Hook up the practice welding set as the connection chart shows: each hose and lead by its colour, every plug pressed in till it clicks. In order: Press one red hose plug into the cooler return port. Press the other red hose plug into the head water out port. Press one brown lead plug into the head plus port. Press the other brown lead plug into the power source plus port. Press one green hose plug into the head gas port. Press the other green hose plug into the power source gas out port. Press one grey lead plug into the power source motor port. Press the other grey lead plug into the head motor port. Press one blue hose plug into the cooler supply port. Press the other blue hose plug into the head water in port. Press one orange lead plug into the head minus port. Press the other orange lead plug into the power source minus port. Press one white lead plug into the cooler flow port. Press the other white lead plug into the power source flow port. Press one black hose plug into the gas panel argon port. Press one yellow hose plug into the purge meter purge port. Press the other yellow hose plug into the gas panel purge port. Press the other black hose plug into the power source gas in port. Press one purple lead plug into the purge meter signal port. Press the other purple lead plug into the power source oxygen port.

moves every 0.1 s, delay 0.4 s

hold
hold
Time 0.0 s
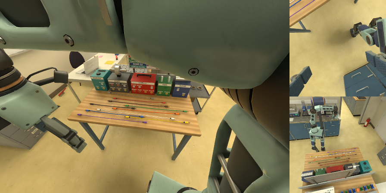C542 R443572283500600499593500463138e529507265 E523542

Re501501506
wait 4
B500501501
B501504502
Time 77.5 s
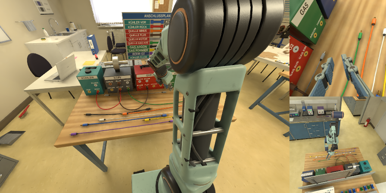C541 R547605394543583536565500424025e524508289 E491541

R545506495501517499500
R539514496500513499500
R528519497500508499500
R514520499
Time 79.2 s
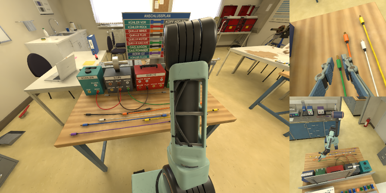C541 R583619391556581514524500403025e524517310 E491541

R500509500
R500507500
hold
hold
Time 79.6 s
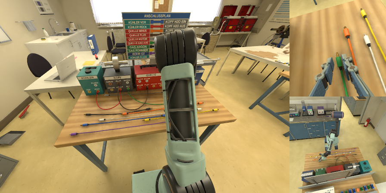C541 R583629393560579513521500402025e521521316 E491541

hold
R500500500500500501475
hold
hold
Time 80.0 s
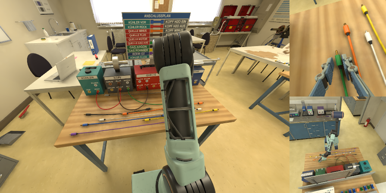C541 R582632393560579513521500402025e520523317 E491541

R500500500
hold
hold
R500496500
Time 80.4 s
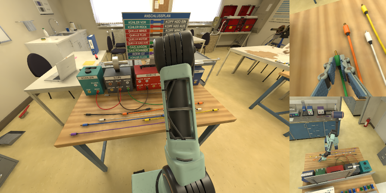C541 R582632393559580513521500402015e520522317 E491541

R499488500
R496477500500498500500
R491469501500494500500
R486469503500489500500
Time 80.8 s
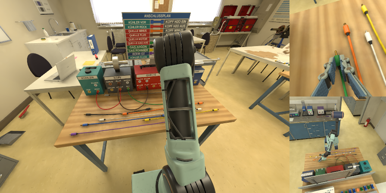C541 R583632393559580513521500402014e520522317 E491541

R482476503500485500500
R478484504499483501500
R475489505499482501500
R474493506499482501500
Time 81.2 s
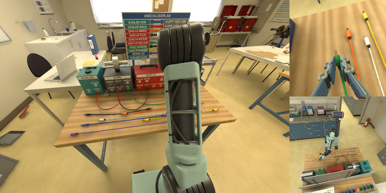C541 R580622393558580517528501404014e522518311 E491541

R473495506500482501500
R473496505500482501500
R472497505499482501500
R472498505499482501500
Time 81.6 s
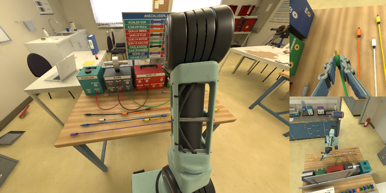C541 R570615395551580530551500414014e523512301 E491541

R472499505499482501500
R472499505499482501500
R472499505499482501500
R473500505499482501500
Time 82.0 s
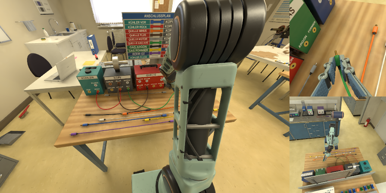C541 R558613397540581542572500431014e525509294 E491541

R472500505500482501500
R472501505500482501500
R472502504499482500500
R472503505498482500500
